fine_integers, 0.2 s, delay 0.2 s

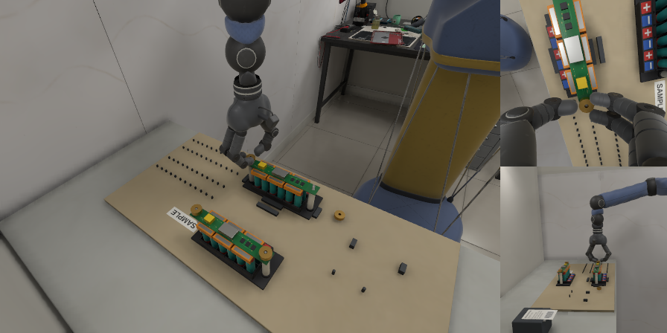R 712 -558 104, 0 1 -100, 91 -41 0, 18, tips 0 -21 158, 15 19 161, -15 20 161. Base. Camera 1147 -312 529, -64 -37 -67, -46 88 -5
71231,-55824,10409,-26362,-17005,-56,1761,0,-2063,15793,1517,1868,16064,-1517,2029,16089,0,0,0

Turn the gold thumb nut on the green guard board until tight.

71196,-56061,10478,-17823,-25801,-70,2449,0,-2378,15889,1517,2319,15967,-1517,2347,16045,4,1,-1
